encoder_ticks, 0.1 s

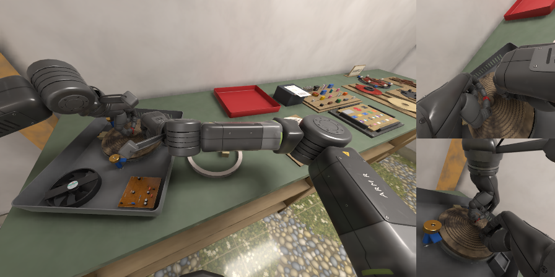R joints 106 21 -87 108 32 -61 80, 591 92 57, 33 32 -89, 83 35 43, 0, tips 15 46 123, 24 51 125, 5 50 124, -10 43 56, -22 42 51. L joints 116 42 -87 101 70 -73 50, 620 147 65, 1 0 -100, -98 21 -1, 1, tips 18 -36 108, 18 -58 110, 6 -45 63, -10 -43 56, -22 -41 51. Torso joints 102. Base. Head -12 28. Camera 236 -17 386, 69 -18 -70, -19 -98 6
3250,2287,1059,3275,2409,1357,2955,0,15,46,123,24,51,125,5,50,124,-10,43,56,-22,42,51,3367,2531,1063,3197,2843,1223,2613,1,18,-36,108,18,-58,110,6,-45,63,-10,-43,56,-22,-41,51,102,0,0,2048,1917,2361

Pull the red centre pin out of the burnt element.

3244,2286,1054,3271,2410,1359,2956,0,17,60,116,21,41,121,6,42,120,-11,43,56,-21,41,51,3367,2530,1063,3195,2847,1221,2611,4,18,-33,108,18,-61,110,6,-45,63,-10,-43,56,-21,-41,51,102,0,0,2048,1917,2361
